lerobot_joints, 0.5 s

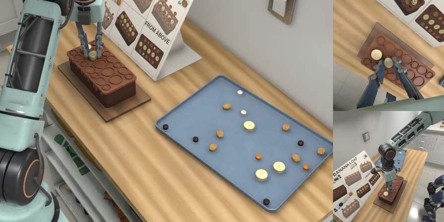R joints -39 49 14 70 -13 61 3, 451 451 108, 1 0 -100, 78 -63 0, 25. Torso joints 402. Base. Camera -61 -625 1066, 41 56 -72, 81 -59 0
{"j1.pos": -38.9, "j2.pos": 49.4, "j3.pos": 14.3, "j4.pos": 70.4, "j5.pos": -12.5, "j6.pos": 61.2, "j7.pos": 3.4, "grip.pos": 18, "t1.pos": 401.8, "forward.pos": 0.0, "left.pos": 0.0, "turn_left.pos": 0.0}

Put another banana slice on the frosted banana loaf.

{"j1.pos": -39.0, "j2.pos": 49.7, "j3.pos": 14.2, "j4.pos": 70.2, "j5.pos": -12.5, "j6.pos": 61.5, "j7.pos": 3.5, "grip.pos": 29, "t1.pos": 401.8, "forward.pos": 0.0, "left.pos": -0.1, "turn_left.pos": 0.0}
